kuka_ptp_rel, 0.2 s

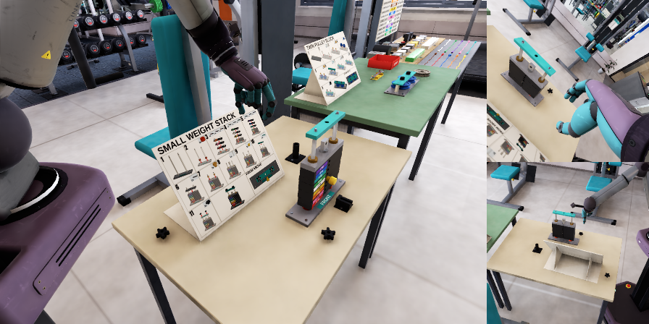R joints 70 42 54 100 105 -76 -54, 412 -343 358, 2 -1 -100, -38 -92 0, 52, tips 15 14 124, 23 80 126, 6 80 125, -10 40 66, -21 39 59. Torso joints 833. Base. Camera -231 -385 640, 82 10 -56, 8 -100 -5

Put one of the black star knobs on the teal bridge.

PTP_REL {A1 0.98, A2 -5.49, A3 3.64, A4 9.36, A5 2.14, A6 2.11, A7 4.18}
GRIP(52.4)
